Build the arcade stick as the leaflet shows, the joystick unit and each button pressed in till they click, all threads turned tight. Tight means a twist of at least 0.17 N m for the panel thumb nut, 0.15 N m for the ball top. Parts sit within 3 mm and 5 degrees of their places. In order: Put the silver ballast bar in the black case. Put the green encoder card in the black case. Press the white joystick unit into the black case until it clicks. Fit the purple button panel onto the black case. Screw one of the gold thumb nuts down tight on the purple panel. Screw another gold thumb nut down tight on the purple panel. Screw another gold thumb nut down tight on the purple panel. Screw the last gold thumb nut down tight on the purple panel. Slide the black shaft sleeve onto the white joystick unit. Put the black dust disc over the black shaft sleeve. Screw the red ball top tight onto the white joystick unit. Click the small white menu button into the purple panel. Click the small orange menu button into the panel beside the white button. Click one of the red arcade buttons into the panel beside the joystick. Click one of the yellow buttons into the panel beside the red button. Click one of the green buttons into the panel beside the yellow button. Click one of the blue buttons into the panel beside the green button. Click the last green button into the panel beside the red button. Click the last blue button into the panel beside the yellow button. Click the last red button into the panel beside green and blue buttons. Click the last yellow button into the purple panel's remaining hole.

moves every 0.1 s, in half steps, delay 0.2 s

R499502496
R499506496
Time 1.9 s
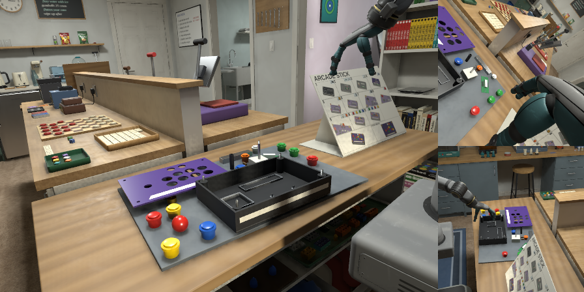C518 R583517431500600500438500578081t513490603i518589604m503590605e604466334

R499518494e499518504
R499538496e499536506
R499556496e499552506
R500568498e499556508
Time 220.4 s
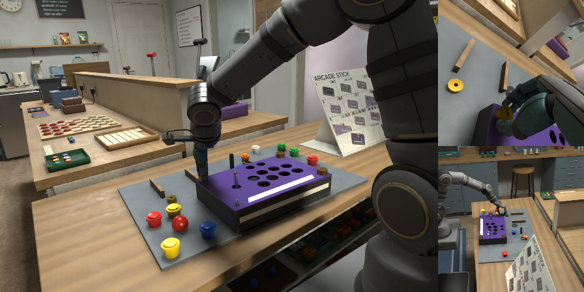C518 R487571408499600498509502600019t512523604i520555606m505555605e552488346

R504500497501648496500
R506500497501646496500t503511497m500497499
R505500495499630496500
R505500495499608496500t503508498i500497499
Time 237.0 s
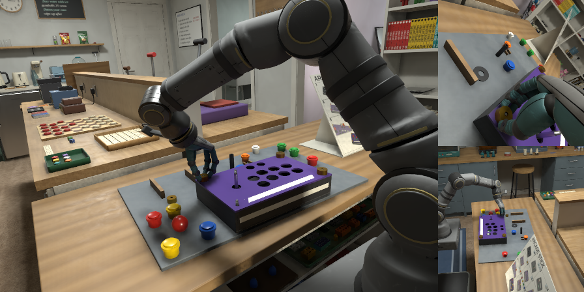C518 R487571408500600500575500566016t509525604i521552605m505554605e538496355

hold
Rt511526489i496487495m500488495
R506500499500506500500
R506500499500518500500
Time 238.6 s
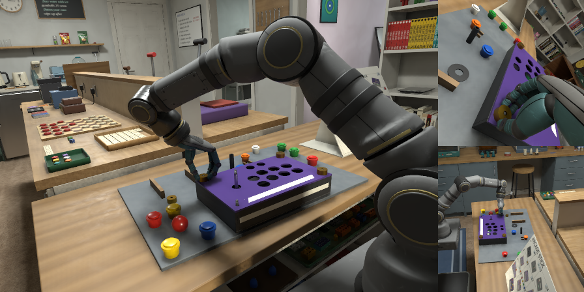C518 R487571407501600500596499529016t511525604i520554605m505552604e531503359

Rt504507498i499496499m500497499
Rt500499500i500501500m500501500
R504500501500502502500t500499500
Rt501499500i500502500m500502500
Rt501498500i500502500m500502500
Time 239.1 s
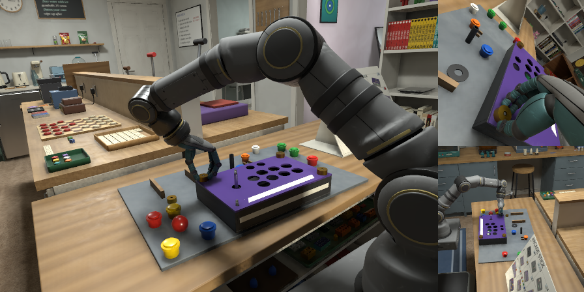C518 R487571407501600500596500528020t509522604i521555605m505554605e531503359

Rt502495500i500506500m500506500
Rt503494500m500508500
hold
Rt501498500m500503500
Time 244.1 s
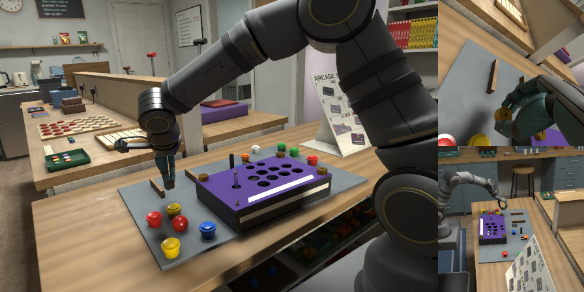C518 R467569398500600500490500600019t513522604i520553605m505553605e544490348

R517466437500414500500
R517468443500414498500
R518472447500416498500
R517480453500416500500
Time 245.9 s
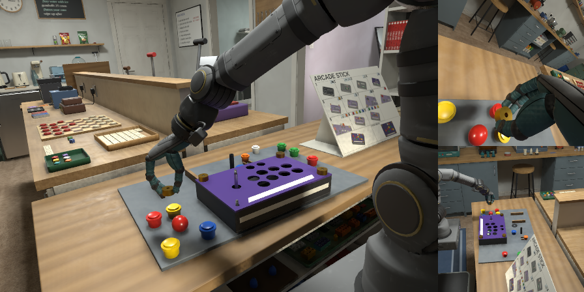C518 R471562375501600500403501524018t512522604i520553605m505553605e559483329

B478459501
B473451502
B473450502
R490508502 B477455501
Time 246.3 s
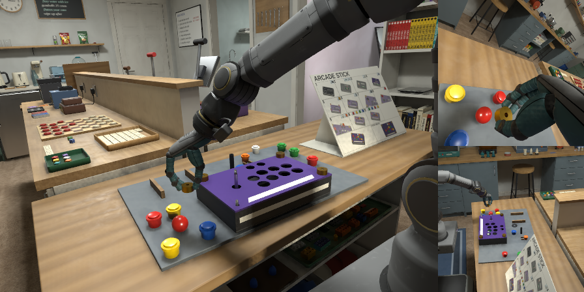C518 R487561376500600500403500524018t512522604i520553605m505553605e575483332

R490506504 B483465500
R492504501500500502500 B490479500
hold
hold
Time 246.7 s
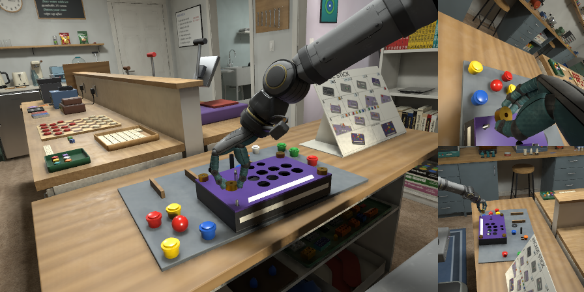C518 R506562376500600500403500524018t512522604i520553605m505553605e592484335

hold
hold
hold
R500502502
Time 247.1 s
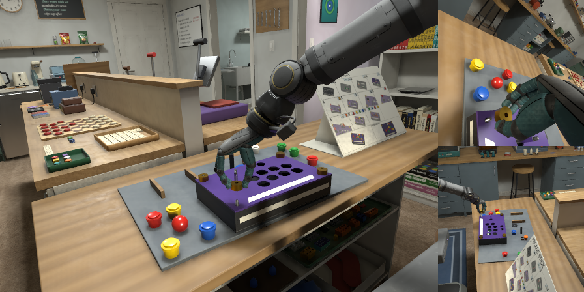C518 R505562376500600501403500523018t512522604i520553605m505553605e592484335

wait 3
R501512496
R503520491
R502530490
R503534491
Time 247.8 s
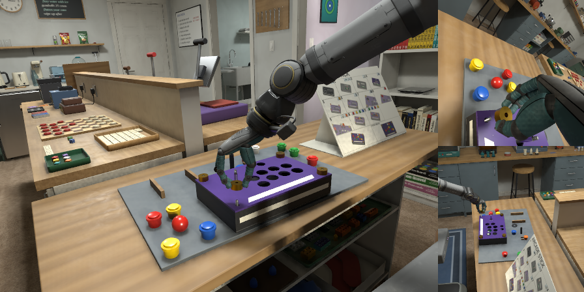C518 R505562376500600501403500524018t512522604i520553605m505553605e592484335

R501534496
R502530500
hold
hold
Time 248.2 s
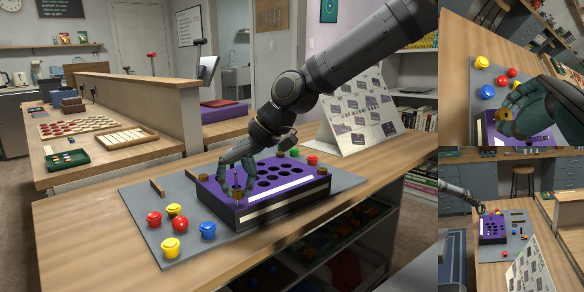C518 R506567375500600501403500524018t512522604i520553605m505553605e591484337

hold
hold
R500498502
R500490502
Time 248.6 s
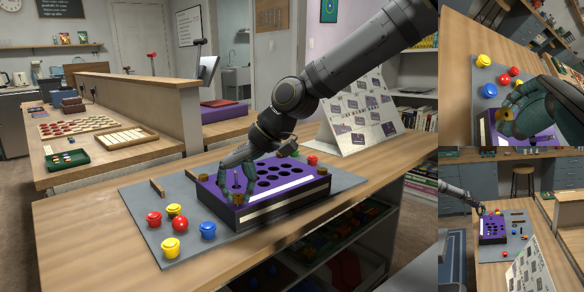C518 R506568375500600501403499524018t512522604i520553605m505553604e591484337

R500484502
R500482502
R502486502
hold
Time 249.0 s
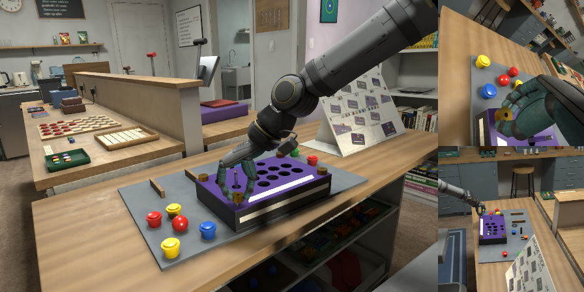C518 R506567375500600501403500524018t512522604i520553605m505553605e591484336

hold
hold
hold
hold
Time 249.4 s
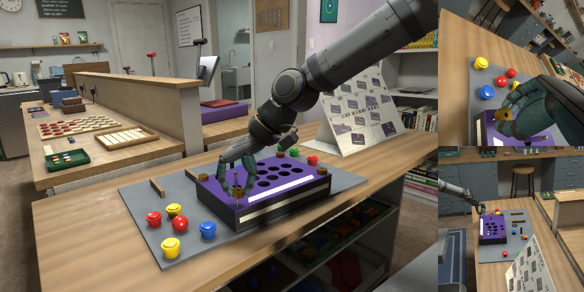C518 R506565375500600501403500524018t512522604i520553605m505553605e591484335

hold
R498504502
R497506505
hold
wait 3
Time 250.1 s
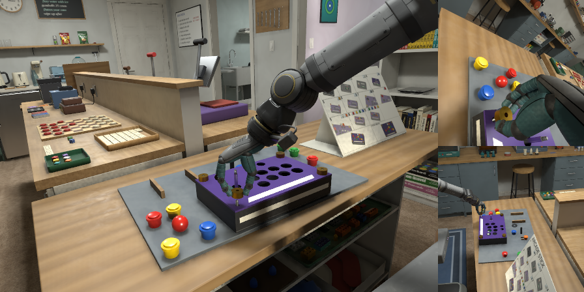C518 R505566375500600501403500524018t512522604i520553605m505553605e591484336

R502504500
R504506499
R504512499t500511497i500495499
R502518500
R502520502
R500520502t500507498i499496499m501497498
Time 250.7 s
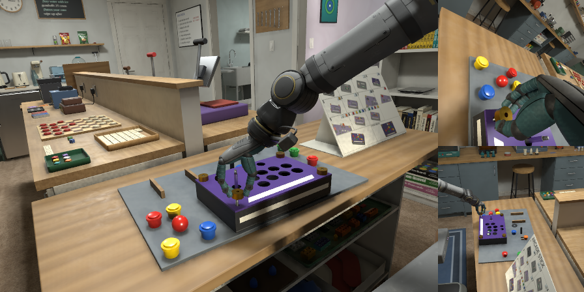C518 R506566375500600501403500524018t512522604i520553605m505553605e591484336

hold
hold
Rt501509498
Rt501510498i499496499m500496499
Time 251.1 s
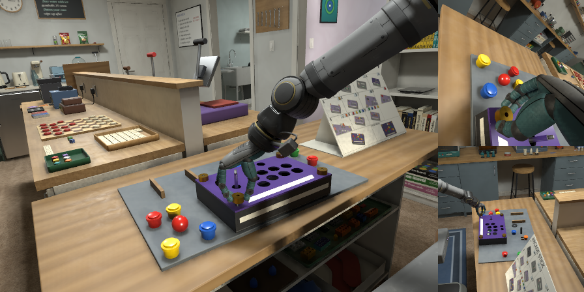C518 R506568375500600501403499524018t512522604i520552605m506553604e591484337

Rt502511497i499495499
hold
R502502502
R502494500t501511498
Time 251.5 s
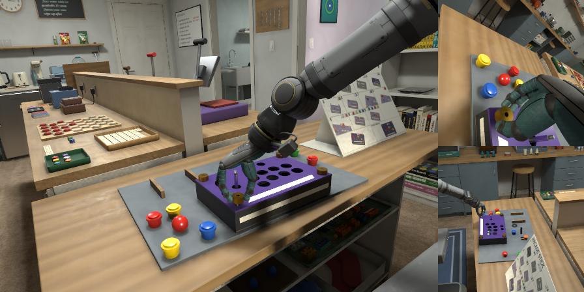C518 R506568375500600501403499524018t512522604i520552605m506553604e591484337

R502488500
R500482502
R500484502
hold
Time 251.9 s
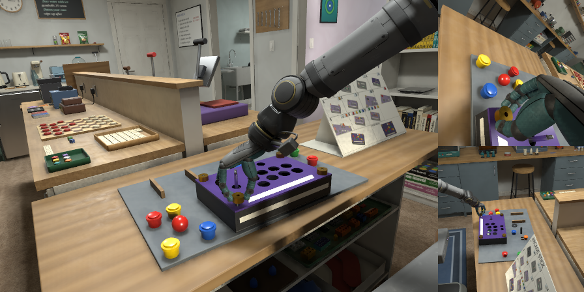C518 R506568375500600501403500524018t512522604i520553606m506554604e591484337

hold
hold
hold
R499504504
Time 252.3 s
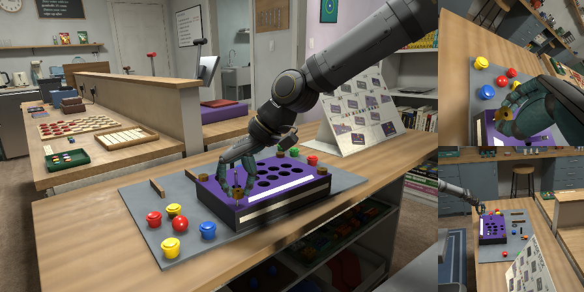C518 R506565375500600501403500524018t512523604i520553606m506554604e591484335

R497506507
R497514507
R497518505
R498522502
R500520502
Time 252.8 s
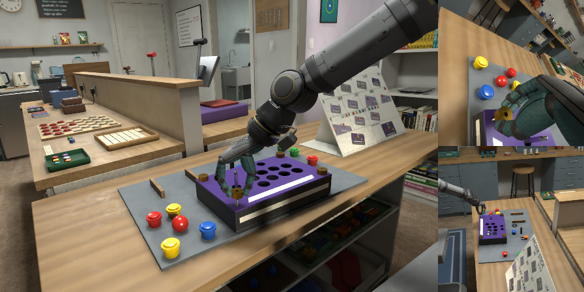C518 R505566375500600501403500524018t512523604i520553606m506554604e591484337

hold
Rt502510497i499494498
hold
hold
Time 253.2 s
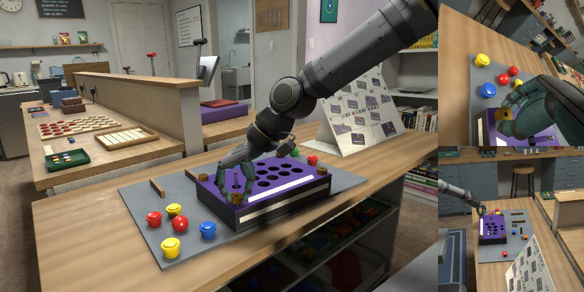C518 R505569376500600501403500524018t512523604i520553606m506554604e590484338

hold
R500508502
R500512502500502500500
R500512502498510500500
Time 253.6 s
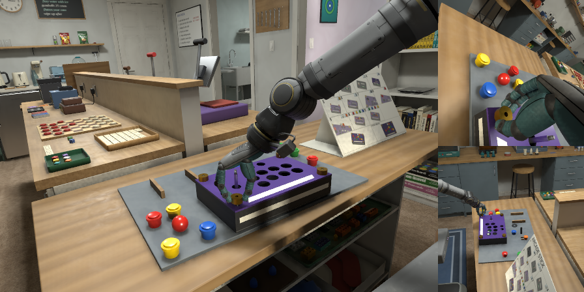C518 R505569376500600501403500524018t513522604i520553605m506554604e590484338

R500508500498520500500
R502504500500538498500
R502504500500552498500
R502504500500564500500
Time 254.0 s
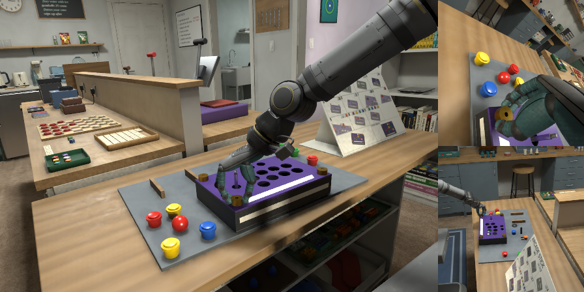C518 R505570376500600500404500530018t512522604i520552605m506553604e590484338

R500504500500570500500
R500504500500574502500
R500504502502580502500
R500504502502590502500
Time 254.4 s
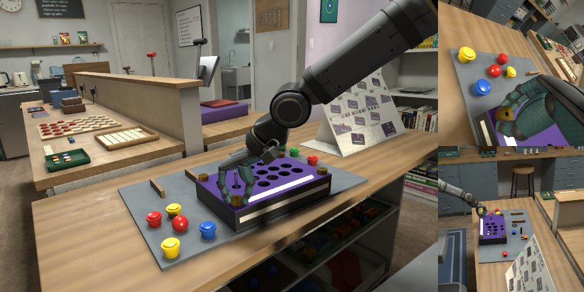C518 R505570375501600499419501559018t512523604i520553605m506555605e589484335

R500504502502602500500t504509498m499493498
R500504502502614500500
R500504502502624500500
R500502500502632500500
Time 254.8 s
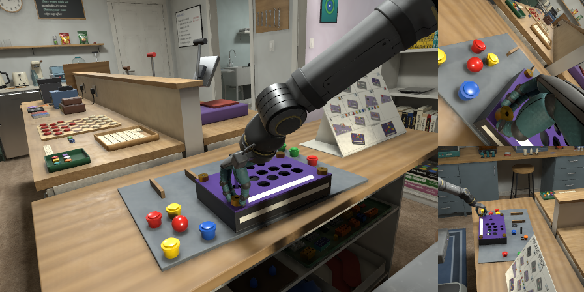C518 R505570376500600499456501590018t512523604i520553605m506554604e583485336

R500504500502636500500
R500504498502636498500
R500504498500636498500
R500504498500628498500
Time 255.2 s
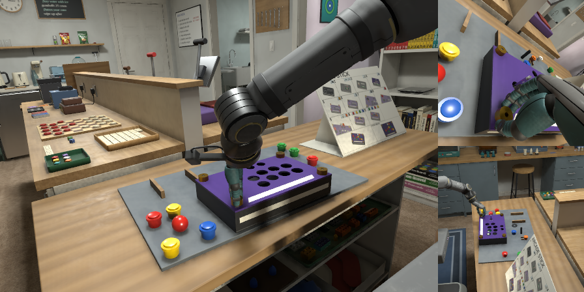C518 R505570376499600500525501597018t513522604i520553605m505553605e570491341

R500504498500612498500
R500504498500586498500t502506499i499497499m500497499
R500504498500554500500t500501500i500499500m500499500
Rt500499500i500501500m500501500
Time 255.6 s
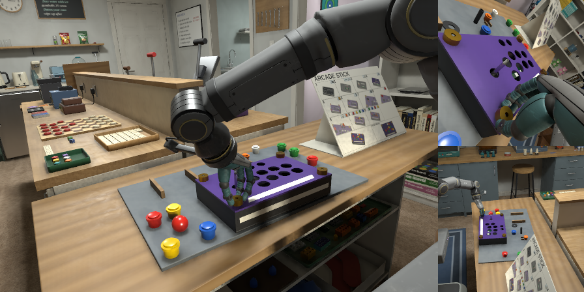C518 R505570376500600501580500560018t513523604i520553605m505554605e558500345

R500504500498510500500t500498500i500501500m500501500
Rt500497500i500502500m500502500
Rt500496500i500502500m500502500
Rt500497500i500503499m500503499
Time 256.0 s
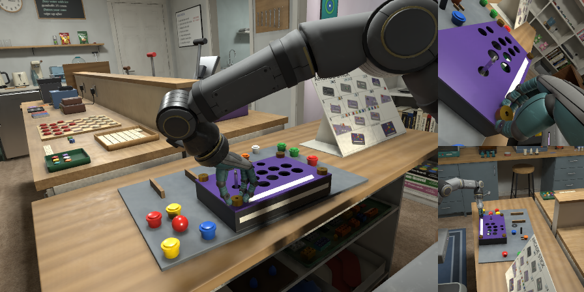C518 R505570376500600501589500546022t512521604i520555606m505556605e557502346

Rt500499500
hold
R502502502500490500500i500503500m500501500
R502502502500476500500m500501501
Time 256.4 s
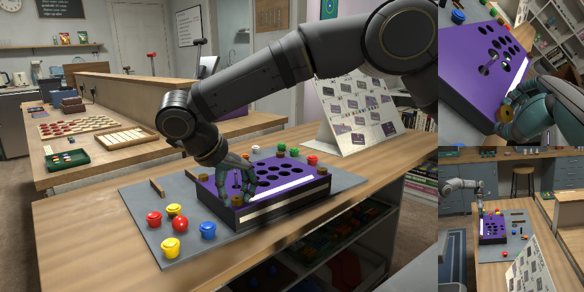C518 R505570376500600500589500546027t512519604i520558605m505559604e556502346

R502502502500454500500m500501501
R502502502500434500500t500499500
R502502502500408500500
R502502502500386500500
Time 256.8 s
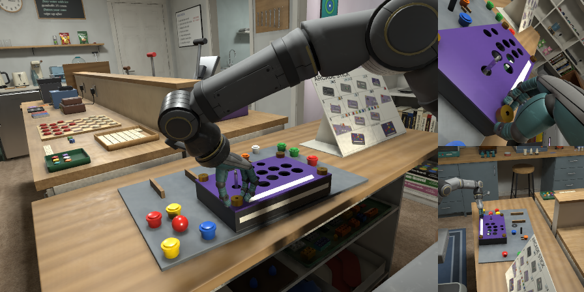C518 R505570376500600500581500558029t512519604i520560605m505560605e559499344

R502500500500370500500
R502500500500362500500
R502500500500360500500
R502502500500362500500
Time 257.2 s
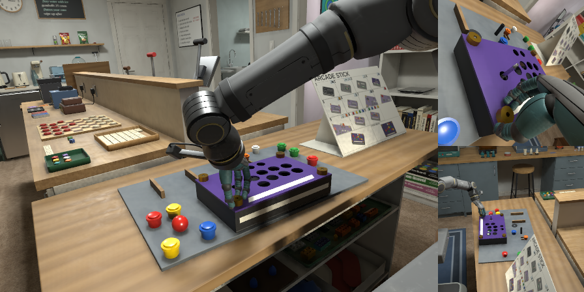C518 R505570376500600500533500594030t512518604i520560605m505560605e571490340

R502502500500372502500
R502502500500384502500
R502502500500396502500
R502502502500404502500
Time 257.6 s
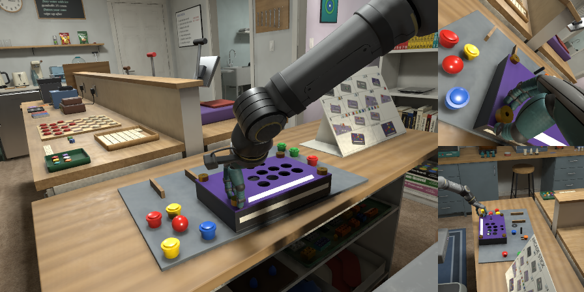C518 R505570376501600499461501592030t512518604i520561605m505560605e584485335

R500500502500414502500
R499500504500422502500
R499500506502426502500
R499502506502426502500
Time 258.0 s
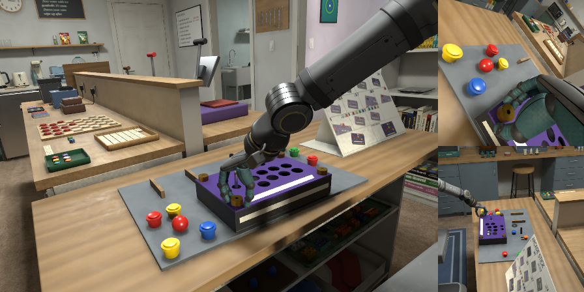C518 R506571375501600499424502565030t512518604i520561605m505560605e589484334

R499502504500424502500
R496500503498418502500
R496500501498410502500
R496500501499396504500e498522579
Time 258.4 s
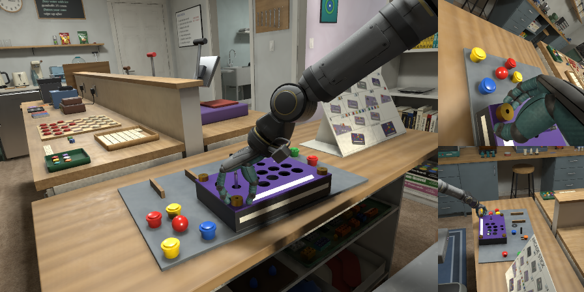C518 R506571376502600500403501526030t512518604i520561605m505560605e589485339

R498500500499384504500
R500500502498372502500
R500500502500364502500
R503502504500362500500
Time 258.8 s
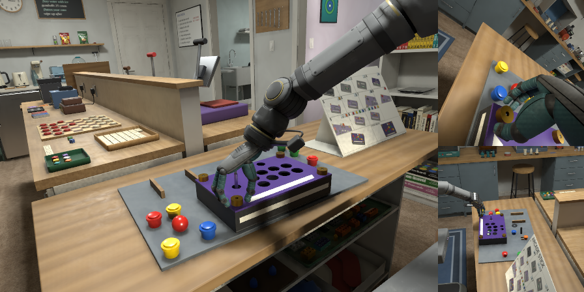C518 R505570375500600500404500470030t512518604i520561605m505560605e588489353

R503504504500364500500t501502500i500498500m500497500
R503504506500380500500t501504500i500496500m500495500
R503506504500402500500m500495500
R502504502500436498500t500503500i500496500m500496500
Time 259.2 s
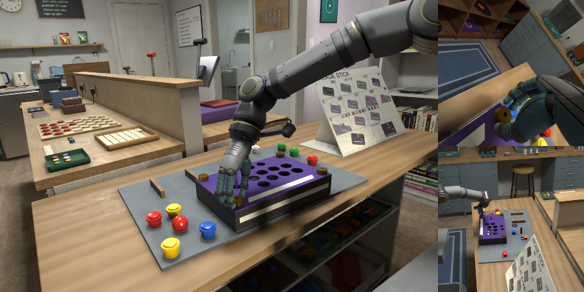C518 R505570375500600500442500418029t512518604i520560605m505560605e583497365

Rt500503501i500496501
Rm500499500
R502502502500500500500t499500500i499500500
R502504502500528500500t500504499i499498499m500497499
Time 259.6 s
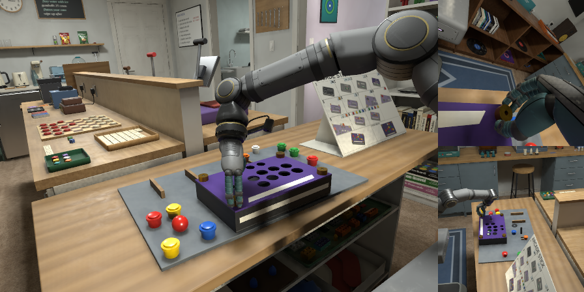C518 R505570376500600500483500401021t513522605i521556606m505555606e575505370

R502504502500558500500t501508497i499496498m500495498
R502502500500596500500t501509497
R502502500500622500500t502509498m500495498
R502500500500638500500t502510498i499495499m500494498
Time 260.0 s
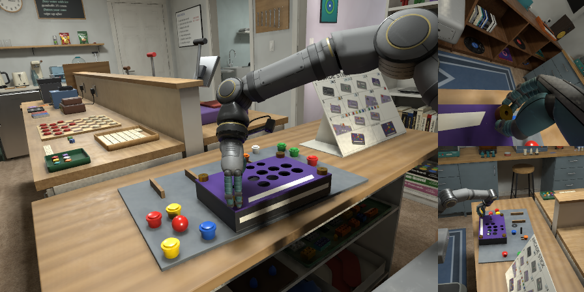C518 R505570376500600500467500405019t512523604i520555605m505554605e579501368

R502500502500644500500t502511498
R502502502500640500500
R502502502500632502500
R502502502500620502500
